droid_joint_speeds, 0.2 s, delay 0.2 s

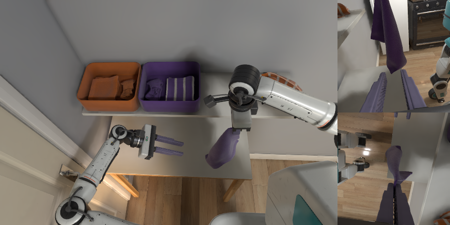R joints 125 -6 -90 60 -59 108 -19, 410 59 1226, 0 -9 -100, 100 -1 0, 3. L joints 89 80 -101 96 -27 71 -93, 411 254 1040, 0 -88 -47, -100 0 0, 31. Torso joints 403. Base. Camera 61 202 1923, 51 11 -86, 6 -99 -8

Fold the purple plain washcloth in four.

[0.12, 0.04, -0.20, 0.09, 0.16, -0.15, -0.44, 0.96, -0.03, 0.00, -0.01, 0.06, 0.06, -0.10, 0.01, 0.75, 0.003, 0.000, 0.000, 0.00]
